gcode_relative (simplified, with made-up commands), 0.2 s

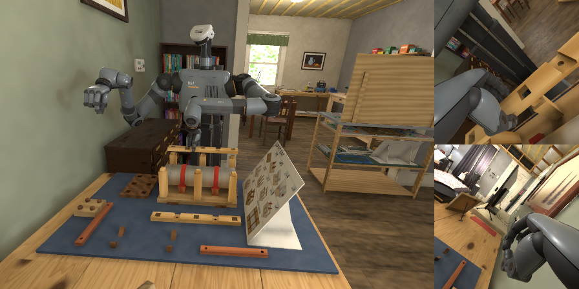R 539 -361 1125, 42 4 -91, 90 8 42, 0, tips 16 40 107, 24 51 108, 6 44 69, -13 41 61. L 314 -13 924, -1 -12 -99, 100 1 -1, 30, tips 17 -25 123, 26 -71 124, 6 -71 125, -14 -66 121. Base. Camera 1332 159 1322, -94 -5 -34, -7 100 5

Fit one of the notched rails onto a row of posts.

T2 G91 G1 X2.5 Y0.4 Z-5.6 A-0.3 B0.1 C-0.2 S15.1
